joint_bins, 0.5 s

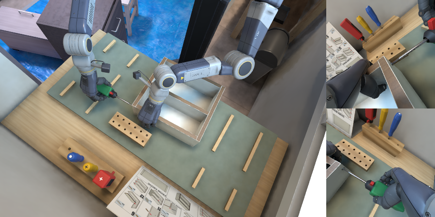R joints 33 77 -97 58 87 -59 29, 592 -163 118, -39 20 -90, 92 5 -39, 36, tips 15 19 125, 20 69 125, 3 70 125, -12 69 122, -28 66 109. L joints 6 43 -55 65 9 -68 46, 592 35 64, -4 1 -100, -100 0 4, 10, tips 15 -30 124, 19 -55 125, 4 -55 125, -13 -55 121, -28 -54 110. Torso joints 682. Base. Camera 798 170 840, -34 -12 -93, -49 87 7

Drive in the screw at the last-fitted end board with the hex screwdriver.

128 128 128 129 128 128 128 56 128 128 128 128 128 128 128 128 128 128 128 128 128 128 128 128 128 128 128 128 128 128 0 128 128 128 127 129 128 128 128 128 128 127 129 128 128 128 128 128 128 128
